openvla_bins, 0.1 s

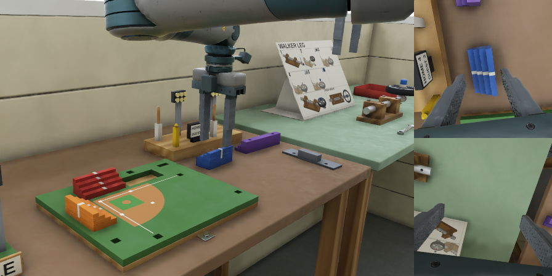R 434 -277 1298, -4 96 29, -63 20 -75, 128. L 21 1 1019, -4 96 29, 76 22 -61, 60. Base. Camera 367, 4 -95 -29

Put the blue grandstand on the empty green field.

128 128 128 128 128 128 255 128 135 130 128 128 128 120 128 128 128
